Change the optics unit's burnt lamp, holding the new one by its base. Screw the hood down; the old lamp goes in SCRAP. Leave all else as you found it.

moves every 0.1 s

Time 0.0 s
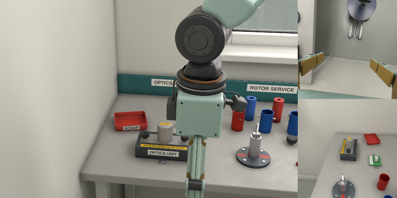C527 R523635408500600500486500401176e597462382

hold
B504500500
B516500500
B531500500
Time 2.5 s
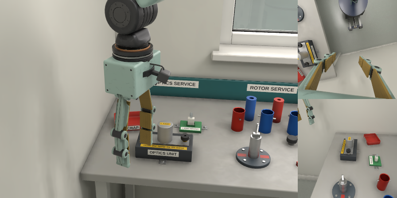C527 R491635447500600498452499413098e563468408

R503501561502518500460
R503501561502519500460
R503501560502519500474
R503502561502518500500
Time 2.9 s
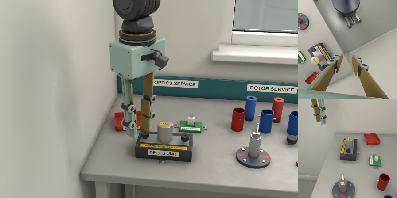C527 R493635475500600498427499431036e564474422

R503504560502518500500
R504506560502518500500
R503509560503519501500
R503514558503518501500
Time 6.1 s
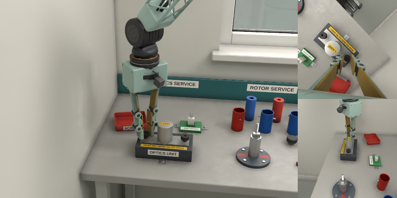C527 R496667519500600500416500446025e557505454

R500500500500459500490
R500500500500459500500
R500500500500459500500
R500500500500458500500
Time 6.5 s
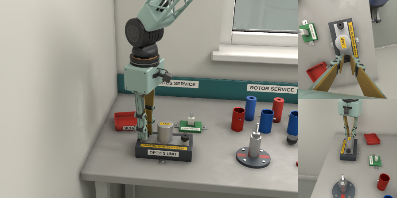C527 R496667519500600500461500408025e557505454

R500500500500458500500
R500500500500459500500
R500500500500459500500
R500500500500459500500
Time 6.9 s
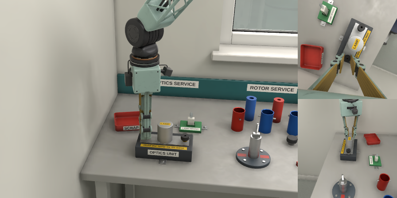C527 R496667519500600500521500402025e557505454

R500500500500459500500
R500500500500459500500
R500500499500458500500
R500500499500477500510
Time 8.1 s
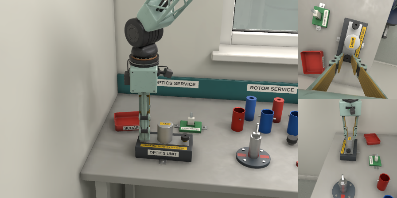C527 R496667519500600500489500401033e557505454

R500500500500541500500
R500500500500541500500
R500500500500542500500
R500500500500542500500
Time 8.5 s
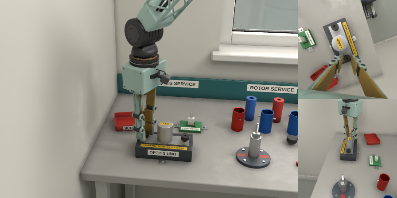C527 R496667519500600500440500420033e557505454

R500500500500541500500
R500500500500535500488
R500500500500507500500
R500500500500477500500
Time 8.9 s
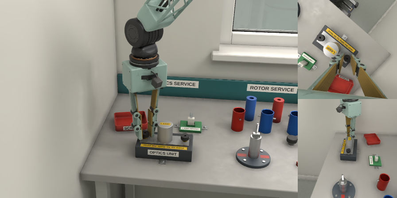C527 R496667519500600500409500458027e557505454

R500500500500461500500
R500500500500458500500
R500500500500458500492
R499500500500458500500
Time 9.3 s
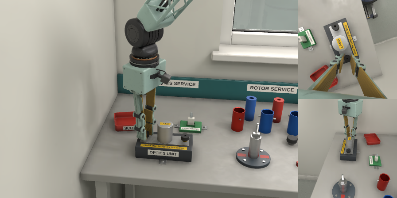C527 R496667519500600500448500415027e557505454

R499500500500459500500
R499500500500459500500
R499500500500459500500
R499500500500459500500
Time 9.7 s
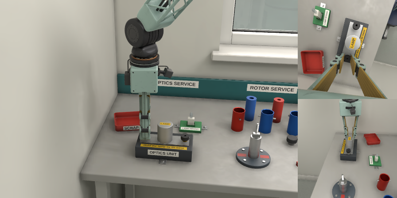C527 R496667519500600500506500400027e557505454

R499500500500459500500
R499500500500458500500
R499500500500458500500
R499500500500459500500
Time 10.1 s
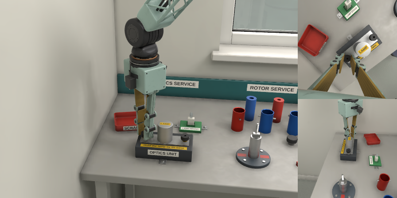C527 R496667519500600500562500422027e557505454

R499500500500468500500
R499500500500484500500
hold
hold
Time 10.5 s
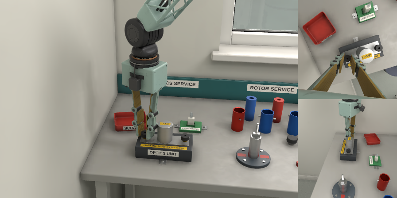C527 R496667519500600500582500443027e557505454

R500500500500517500510
R500500500500534500506
R499500500500542500500
R500500500500542500500
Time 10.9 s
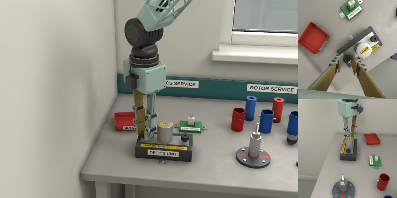C527 R496667519500600500554500416033e557505454

R500500500500542500500
R500500500500541501500
R500500500500541501500
R501500500500541500500
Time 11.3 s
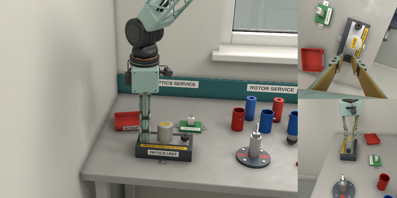C527 R496667519500600500504500400033e557505454

R500500500500541500500
R499500500500541500500
R500500500499541500500
R500500500499541500500
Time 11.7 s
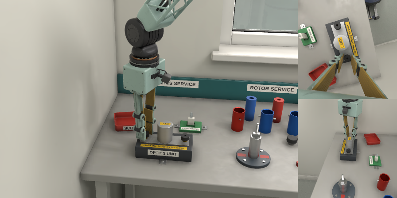C527 R496667519500600500446500416033e557505454

R500500500500541500500
R500500499500541500500
R500500500500523500489
R500500500500491500500
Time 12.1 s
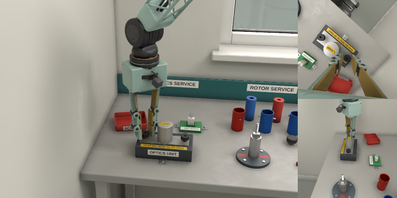C527 R496667519500600500409500460032e557505454

R500500500500467500500
R500500500500459500500
R500500500500458500500
R500500500500458500494
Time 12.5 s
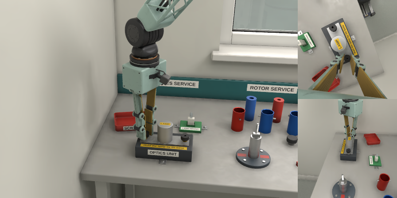C527 R496667519500600500441500419025e557505454

R500500500500458500500
R500500500500459500500
R500500500500459500500
R500500500500459500500
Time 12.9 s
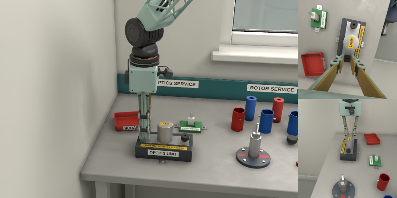C527 R496667519500600500498500400025e557505454

R500500500500459500500
R500500500500459500500
R500500500500459500500
R500500500500458500500
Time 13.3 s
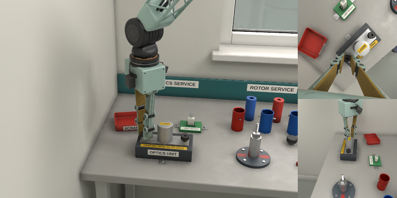C527 R496667519500600500556500417025e557505454

R500500500500464500510
R500500500500493500508
R500500500500523500500
R500500500500539500500
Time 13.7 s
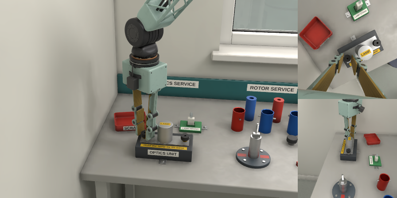C527 R496667519500600500567500425033e557505454

R500500500500542500500
R500500500500542500500
R500500500500541500500
R500500500500541500500
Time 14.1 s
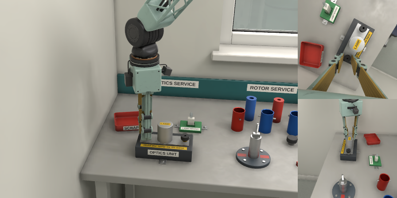C527 R496667519500600500512500401033e557505454

R500500500500542500500
R500500500500542500500
R500500500500541500500
R500500500500541500500
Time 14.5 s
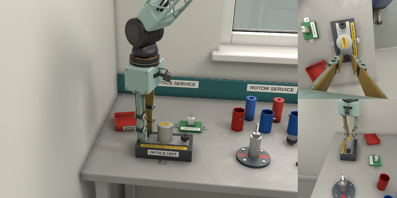C527 R496667519500600500453500412033e557505454

R500500500500541500500
R500500500500541500500
R500500500500541500500
R500500500500523500488
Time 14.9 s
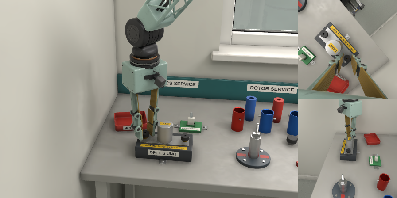C527 R496667519500600500411500455033e557505454

R500500500500491500500
R500500500500467500500
R500500500500458500500
R500500500500458500500
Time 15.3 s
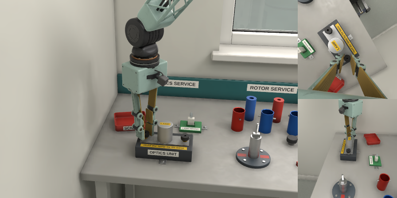C527 R496667519500600500430500429027e557505454

R500500500500458500492
R500500500500458500500
R500500500500459500500
R500500500500459500500
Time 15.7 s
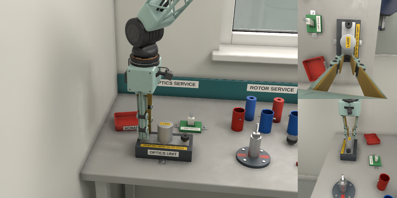C527 R496667519500600500483500401027e557505454

R500500500500459500500
R500500500500459500500
R500500500500459500500
R500500500500459500500
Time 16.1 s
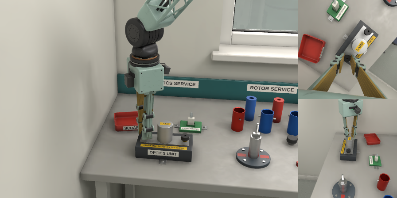C527 R496667519500600500542500409027e557505454

R500500500500459500500
R500500500500461500500
R500500500500475500500
hold
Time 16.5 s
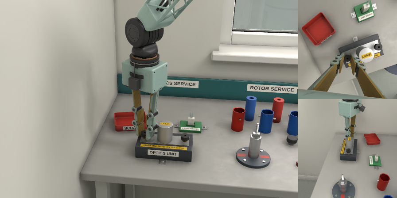C527 R496667519500600500582500442027e557505454

hold
hold
R500500500500517500510
R500500500500534500506
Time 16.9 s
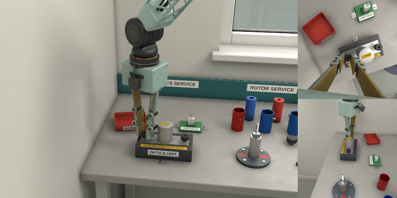C527 R496667519500600500577500436027e557505454

R500500500500541500500
R500500500500541500500
R500500500500542500500
R500500500500542500500
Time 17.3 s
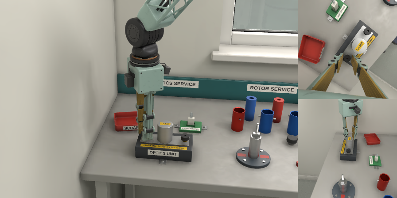C527 R496667519500600500526500404033e557505454

R500500500500541500500
R500500500500541500500
R500500500500541500500
R500500500500541500500
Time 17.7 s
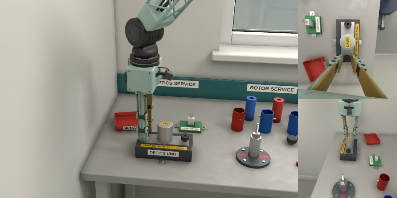C527 R496667519500600500467500406033e557505454

R500500500500541500500
R500500500500541500500
R500500500500541500500
R500500500500541500500
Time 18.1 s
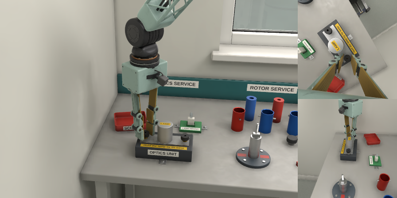C527 R496667519500600500419500441033e557505454

R500500500500523500488
R500500500500491500500
R500500500500467500500
R500500500500459500500
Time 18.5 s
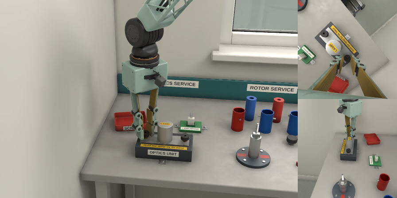C527 R496667519500600500420500440027e557505454

R500500500500458500500
R500500500500458500500
R500500500500458500493
R500500500500459500500
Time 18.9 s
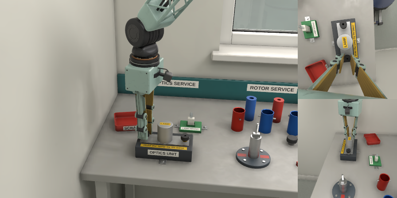C527 R496667519500600500462500408026e557505454

R500500500500459500504
R500500500500459500500
R500500500500459500500
R500500500500459500500
